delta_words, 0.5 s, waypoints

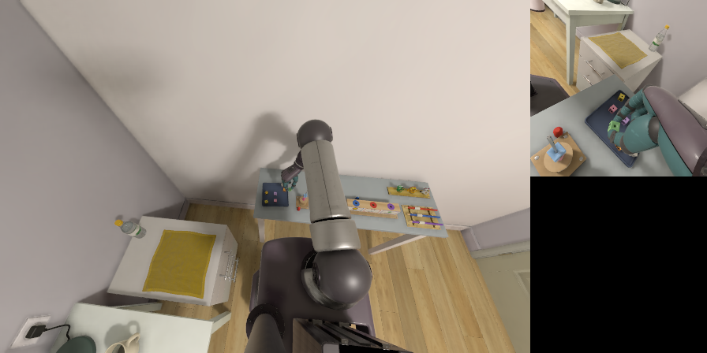R 132 893 470, 9 97 -24, -94 0 -33, 3, tips 15 34 124, 16 60 125, 7 45 63, -10 42 56, -22 42 51. Base. Head 5 59. Camera 998, 0 85 52, 100 0 0

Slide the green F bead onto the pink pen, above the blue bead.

R right 73 up 91 near 23 cw 28 close 3t502518494i503484494m500500500r500500500l500500500
